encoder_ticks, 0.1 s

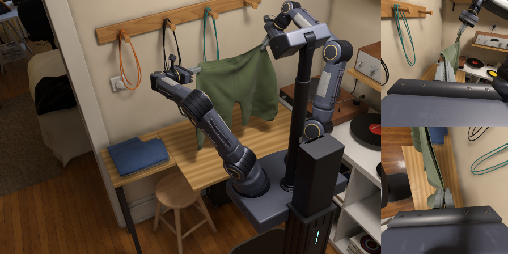R joints -23 9 -17 66 6 85 97, 487 -204 1355, 35 41 -85, 94 -15 31, 3. L joints 26 12 18 85 57 78 -97, 488 158 1348, 26 -95 -18, -97 -26 0, 4. Torso joints 582. Base. Camera -845 779 2173, 73 -30 -62, -45 -89 -9
1791,2150,1851,2796,2115,3013,3156,3,2344,2179,2257,3018,2702,2941,945,4,582,0,0,2048

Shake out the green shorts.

1791,2149,1851,2796,2115,3012,3155,1,2344,2179,2257,3018,2702,2941,945,6,583,0,0,2048
